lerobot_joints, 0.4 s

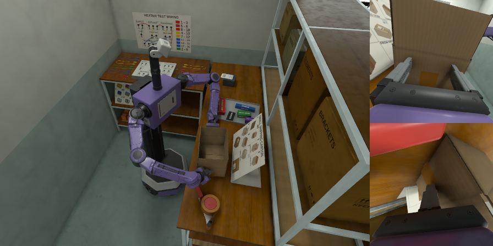R joints 71 48 103 69 -28 -75 -38, 625 -196 75, 13 80 -59, -91 34 25, 0. L joints 75 62 68 117 82 -32 0, 486 64 80, 52 -85 0, -85 -52 0, 94. Torso joints 784. Base. Camera 927 -859 1276, -42 56 -72, 81 59 -1
{"right_j1.pos": 71.0, "right_j2.pos": 48.5, "right_j3.pos": 103.2, "right_j4.pos": 68.7, "right_j5.pos": -28.0, "right_j6.pos": -75.1, "right_j7.pos": -37.7, "right_grip.pos": 0, "left_j1.pos": 74.5, "left_j2.pos": 62.1, "left_j3.pos": 68.0, "left_j4.pos": 117.4, "left_j5.pos": 82.4, "left_j6.pos": -31.7, "left_j7.pos": -0.1, "left_grip.pos": 100, "t1.pos": 784.0, "forward.pos": 0.0, "left.pos": 0.0, "turn_left.pos": 0.0}

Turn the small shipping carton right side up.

{"right_j1.pos": 71.0, "right_j2.pos": 48.2, "right_j3.pos": 103.2, "right_j4.pos": 68.7, "right_j5.pos": -27.8, "right_j6.pos": -75.4, "right_j7.pos": -37.9, "right_grip.pos": 0, "left_j1.pos": 82.9, "left_j2.pos": 68.3, "left_j3.pos": 61.6, "left_j4.pos": 120.9, "left_j5.pos": 67.9, "left_j6.pos": -30.4, "left_j7.pos": 13.6, "left_grip.pos": 68, "t1.pos": 784.0, "forward.pos": 0.0, "left.pos": 0.0, "turn_left.pos": 0.0}
